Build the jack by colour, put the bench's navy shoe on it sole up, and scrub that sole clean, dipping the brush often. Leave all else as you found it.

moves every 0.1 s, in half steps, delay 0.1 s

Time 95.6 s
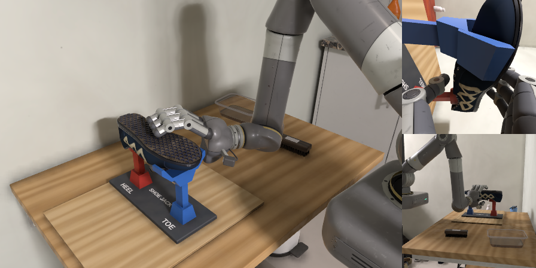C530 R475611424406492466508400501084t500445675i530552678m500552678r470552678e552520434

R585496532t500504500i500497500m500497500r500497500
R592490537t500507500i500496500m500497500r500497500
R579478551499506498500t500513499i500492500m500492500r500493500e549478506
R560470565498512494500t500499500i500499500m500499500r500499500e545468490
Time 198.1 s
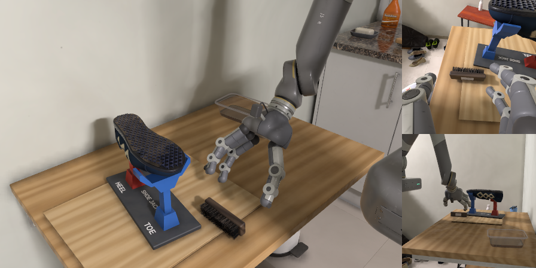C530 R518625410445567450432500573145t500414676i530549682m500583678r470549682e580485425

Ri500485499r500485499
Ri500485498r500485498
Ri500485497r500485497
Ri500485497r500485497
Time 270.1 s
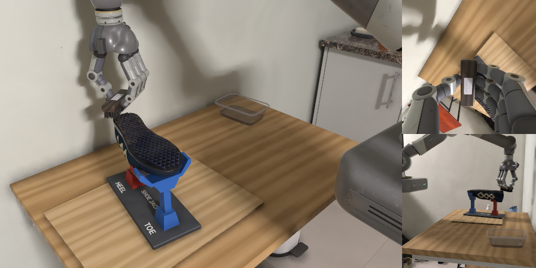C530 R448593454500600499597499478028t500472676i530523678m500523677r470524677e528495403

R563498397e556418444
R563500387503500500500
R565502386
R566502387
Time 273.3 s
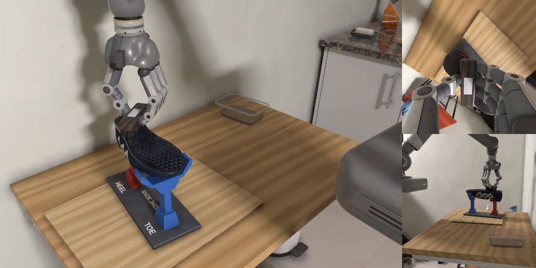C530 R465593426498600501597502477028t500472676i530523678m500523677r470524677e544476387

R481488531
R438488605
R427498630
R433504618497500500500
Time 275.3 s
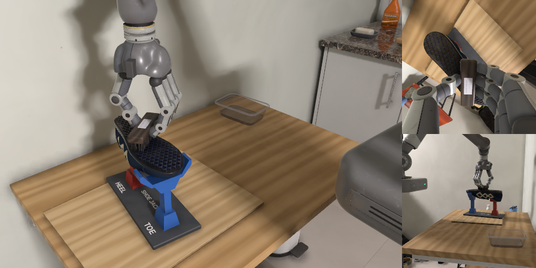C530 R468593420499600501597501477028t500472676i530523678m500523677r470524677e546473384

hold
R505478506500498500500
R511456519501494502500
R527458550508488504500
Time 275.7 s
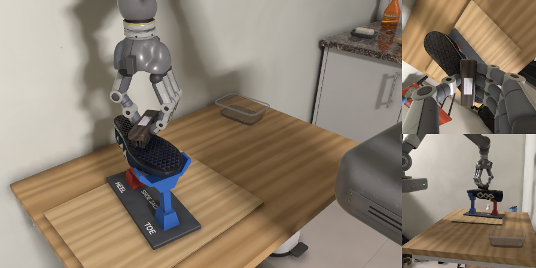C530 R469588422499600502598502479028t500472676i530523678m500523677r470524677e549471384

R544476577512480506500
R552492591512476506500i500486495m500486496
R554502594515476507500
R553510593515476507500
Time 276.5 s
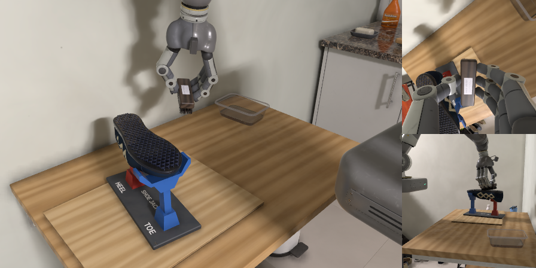C530 R491589462485597519598512516028t500472676i530523678m500523677r470524677e562467393

R553520593515478507500
R553522593515478507500
R553524593514476505500e528510556
R553524593512476503500e529514563
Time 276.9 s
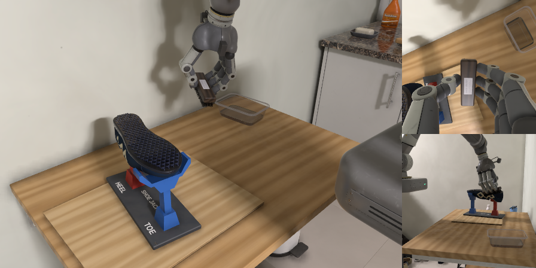C530 R502594482477594526593513535028t500472676i530523678m500523677r470524677e567468403

R551524594513478501500e527518564
R550526592513478501500e531524566
R552528591511478502500e538528569
R553528593511478502500e543530573
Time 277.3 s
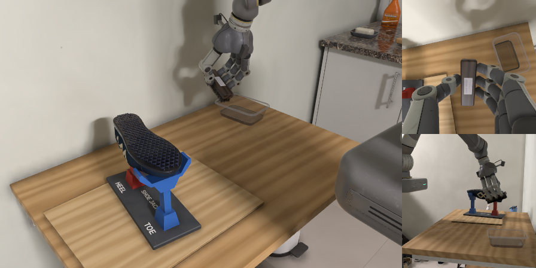C530 R514600503472591529585510551028t500472676i530523678m500523677r470524677e574474418

R552530591513478501500e549534573
R550534589512478499500
R549538588510480500500
R548540586511480502500
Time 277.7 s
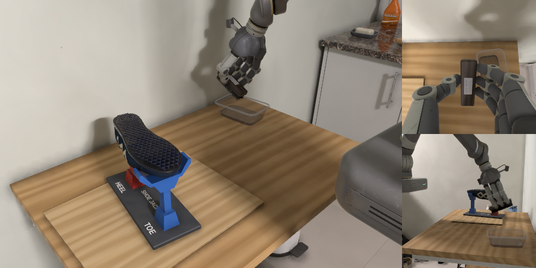C530 R525607523467589532576505565028t500472676i530523678m500523677r470524677e584483434

R545540581511482502500
R536532563508484501500
R525524544506488501500
R512512523
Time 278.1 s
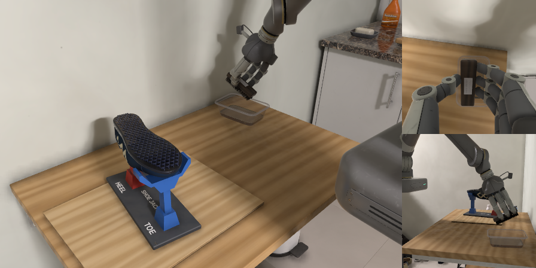C530 R533615538463587532567501574028t500472676i530523678m500523677r470524677e594493446

hold
R499500498
hold
hold
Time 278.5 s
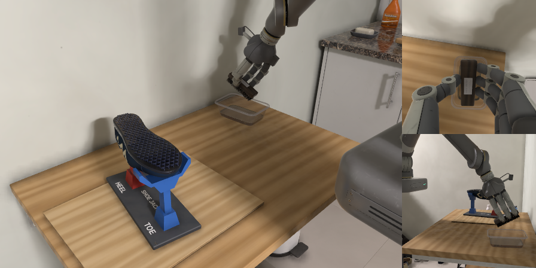C530 R533615539463587533567501575028t500472676i530523678m500523677r470524677e595494447

hold
hold
hold
hold
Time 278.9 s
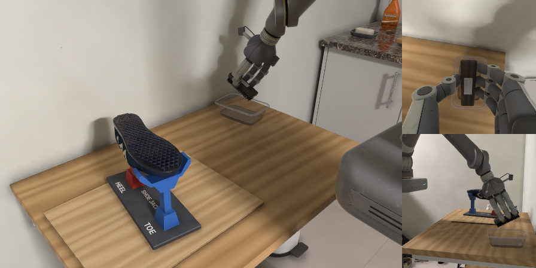C530 R533615539463587533567501575028t500472676i530523678m500523677r470524677e595494446

R499522498
R497546500502500499500
R498564501
R500568500
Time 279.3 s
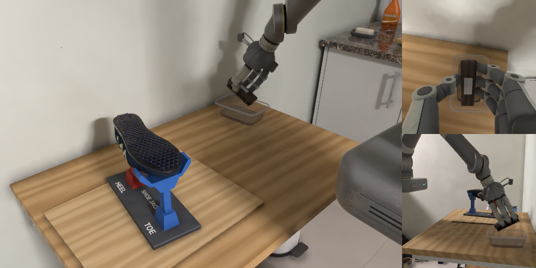C530 R533624539463587533567500575028t500472676i530523678m500523677r470524677e594499450

R500558500501500502500
R500544500
R502522499
R502506499
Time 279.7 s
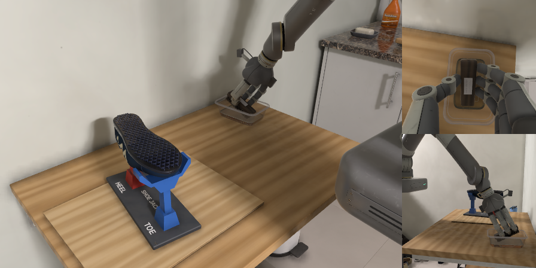C530 R533634539463586533567500575028t500472676i530523678m500523677r470524677e594505454

hold
hold
R500472500
R498444497
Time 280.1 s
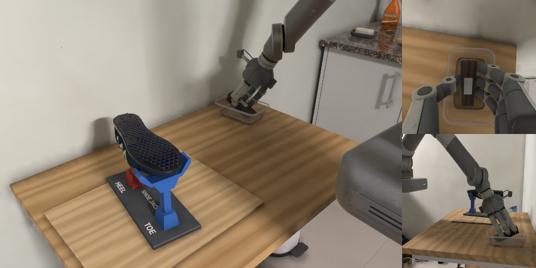C530 R533632539463586534567500575028t500472676i530523678m500523677r470524677e595504453

R492420486497502500500
R483412473497506500500
R466420450494512499500
R453436428490516500500e451436437
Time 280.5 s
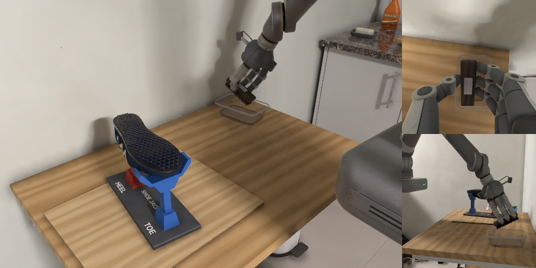C530 R529614532464587534570502571028t500472676i530523678m500523677r470524677e590490443

R445450418487520499500e446442433
R446456416487522499500
R444458412489522498500
R442462411489520498500
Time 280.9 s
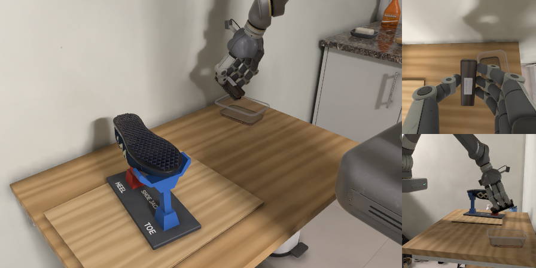C530 R517604514469590531581507559028t500472676i530523678m500523677r470524677e577478427

R442466411487520499500
R442468411487522499500
R442468411487522499500
R441468409489522498500
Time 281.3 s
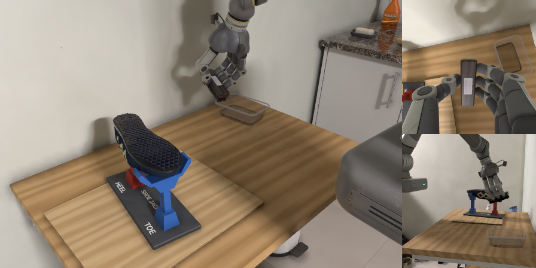C530 R505596494474592528589512544028t500472676i530523678m500523677r470524677e568472411

R442470411489522498500
R441472412488522497500
R441472412486522495500
R441472412485522493500
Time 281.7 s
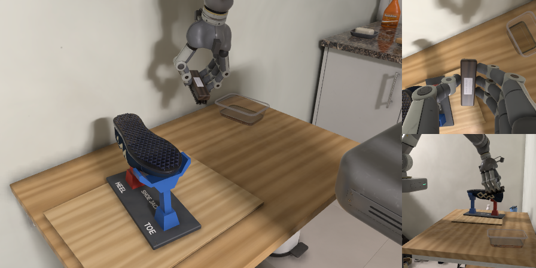C530 R492590475480595524595514526028t500472676i530523678m500523677r470524677e561469398

R442474411485522493500
R441476412487524492500e476504473
R441478412486524491500
R440478410484524492500
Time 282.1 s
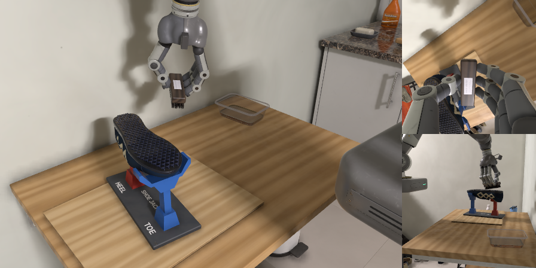C530 R480585455489598516599510507028t500472676i530523678m500523677r470524677e556469391

R441482409484524492500
R441486409485522493500
R442492414485522493500
R445496418485522493500
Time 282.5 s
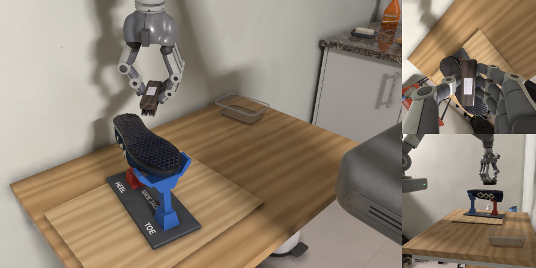C530 R467581435497600507599504488028t500472676i530523678m500523677r470524677e548472386

R456498433488518494500
R469498451490512497500
R484500475494506499500
hold
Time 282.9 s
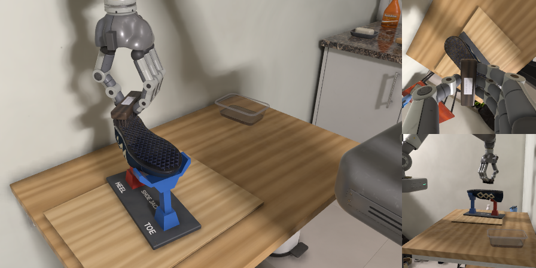C530 R459581423500600500598500478028t500472676i530523678m500523677r470524677e543476385

hold
hold
R500498500
hold
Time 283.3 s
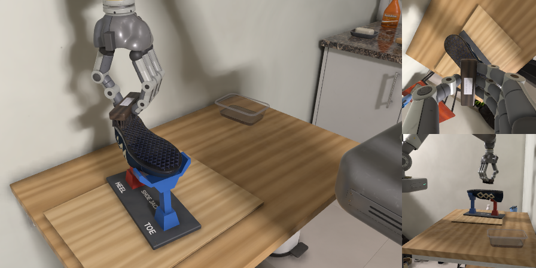C530 R459581423500600500598500478028t500472676i530523678m500523677r470524677e543476385

R490502524
R472506567
R456510606501500502500
R449514627
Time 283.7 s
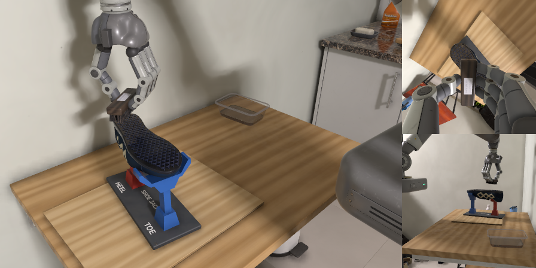C530 R454582437500600500598500478028t500472676i530523678m500523677r470524677e536482391

R453526616
R465546588
R479550553498500501500
R491536521
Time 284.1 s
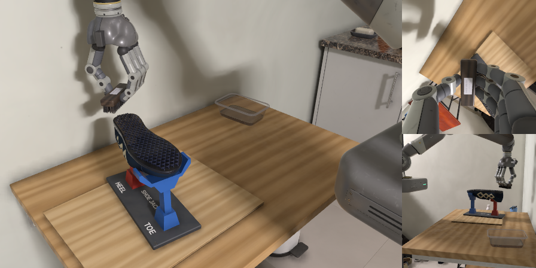C530 R446591456501600499598499479028t500472676i530523678m500523677r470524677e526498403

R511516482
R540504439
R557496409
R562498395e555422443
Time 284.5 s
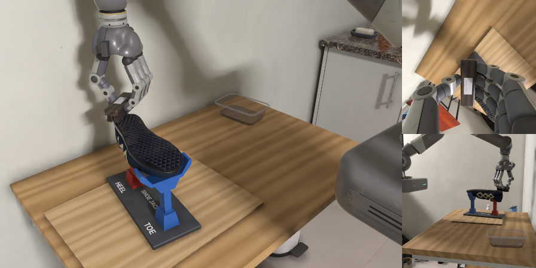C530 R453593446499600499598501478028t500472676i530523678m500523677r470524677e531488397

R561502391502500499500e558432443
R561502391502498499500e558440443
R543500427502498499500
R492492516502500499500
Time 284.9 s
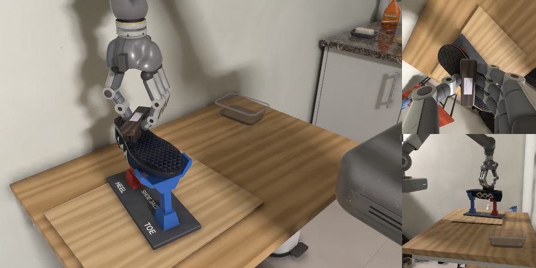C530 R465592424498600502598502479028t500472676i530523678m500523678r470524677e543475385

R447488593
R432494624
R438502615497500500500
R444508596497500500500
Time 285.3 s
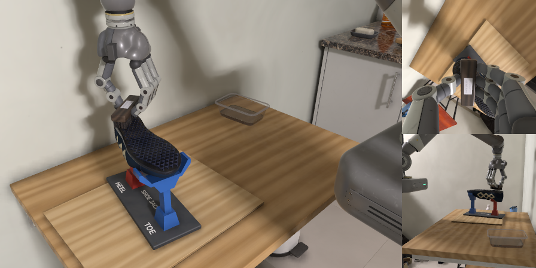C530 R452591446500600501598501479028t500472676i530523678m500523678r470524677e532488397

R446512586497500500500
R468512551
R513504483
R545494430501500502500
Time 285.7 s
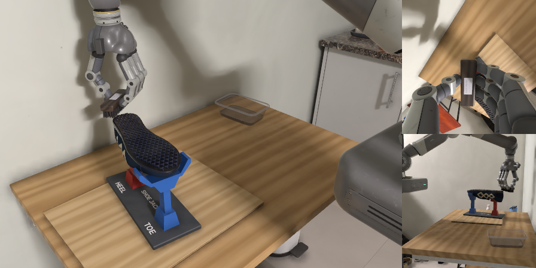C530 R446593456500600499598499479028t500472676i530523678m500523677r470524677e526498403

R561496401
R564500391e560418439
R567500384503500500500e564424438
R567502382
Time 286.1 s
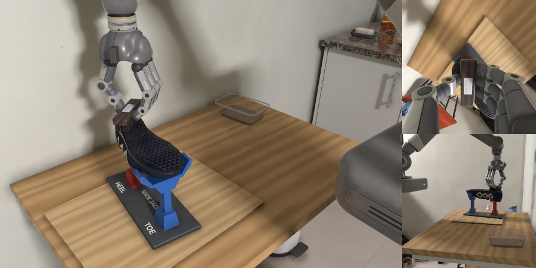C530 R460592433499600501598501479028t500472676i530522678m500523678r470524677e539480390

R528496450502500499500
R472488550
R438490612
R432498624
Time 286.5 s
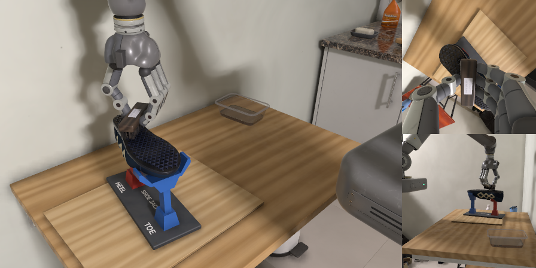C530 R458591437499600502598501479028t500472676i530522678m500523678r470524677e537481391

R439504606497500500500
R444510590
R451514578497500500500
R485508523
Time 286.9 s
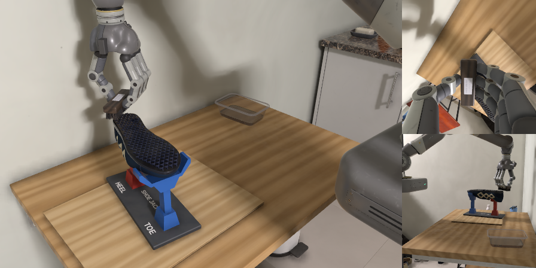C530 R445593457501600499598499479028t500472676i530522678m500523678r470524677e525500404

R528502457
R554494414
R562498395
R565500388503500500500e563420437
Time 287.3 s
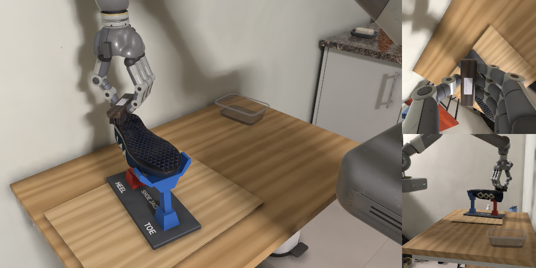C530 R454593443500600500598500479028t500472676i530522677m500523678r470524677e532487395

R569502380503500500500
R557500402
R506492491500500500500
R455486580
